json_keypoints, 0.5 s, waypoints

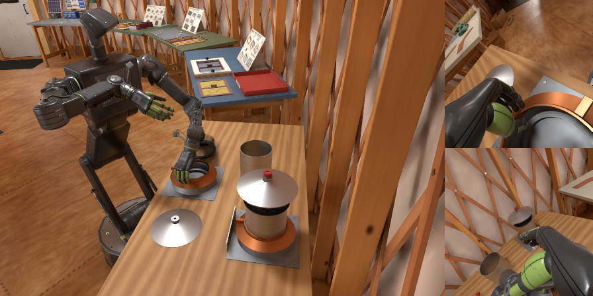R 410 48 430, 34 81 -48, 91 -41 -6, 96, tips 15 -12 123, 21 106 124, 4 106 125, -13 107 122, -28 104 102. L 454 51 75, 0 4 -100, -18 98 4, 17, tips 15 -31 124, 21 -63 125, 5 -63 125, -12 -63 121, -28 -65 109. Base. Camera 1385 -637 943, -59 61 -53, 73 68 -4
{"right": {"points": [369.5, -49.0, 487.6, 357.1, 72.1, 433.2, 462.6, 24.3, 426.5], "thumb": [14.9, -12.0, 123.1], "index": [21.1, 105.6, 124.2], "middle": [3.9, 106.3, 125.3], "ring": [-12.5, 106.7, 121.6], "little": [-28.2, 104.4, 102.2]}, "left": {"points": [454.2, 45.4, 194.9, 450.8, 69.0, 75.8, 457.3, 32.4, 74.2], "thumb": [15.4, -30.7, 124.2], "index": [21.3, -63.2, 124.9], "middle": [4.6, -62.5, 124.7], "ring": [-12.3, -63.0, 121.4], "little": [-27.5, -65.4, 109.3]}, "base": [0.0, 0.0, 0.000]}

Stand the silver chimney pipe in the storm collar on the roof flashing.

{"right": {"points": [369.5, -49.0, 487.6, 357.1, 72.0, 433.1, 462.6, 24.3, 426.5]}, "left": {"points": [470.3, 62.0, 250.1, 461.0, 85.8, 131.3, 470.5, 48.5, 129.3], "thumb": [15.4, -30.1, 124.4], "index": [21.3, -63.6, 124.9], "middle": [3.6, -63.5, 124.7], "ring": [-12.3, -64.1, 121.4], "little": [-27.5, -66.4, 109.3]}, "base": [0.1, -0.1, 0.000]}
